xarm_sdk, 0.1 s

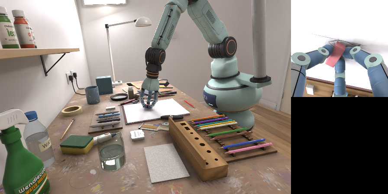R 456 126 32, 19 -10 -98, 33 94 -3, 15, tips 0 -20 150, 11 7 148, -10 7 148. Base. Camera 591 906 328, -15 -94 -30, -98 18 -7
arm.set_servo_cartesian([455.9, 125.9, 31.7, -177.9, 12.4, 161.0])
arm.set_gripper_position(87)
arm.move_thumb(0.0, -20.1, 150.0)
arm.move_index(11.3, 6.7, 148.1)
arm.move_middle(-10.3, 7.1, 147.7)
base.move(0.0, 0.0, 0.0)

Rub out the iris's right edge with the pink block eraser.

arm.set_servo_cartesian([455.9, 125.9, 31.7, -178.0, 12.4, 160.9])
arm.set_gripper_position(1)
arm.move_thumb(0.0, -4.6, 143.9)
arm.move_index(4.6, -4.2, 143.0)
arm.move_middle(-3.9, -4.1, 142.5)
base.move(0.1, 0.0, 0.0)
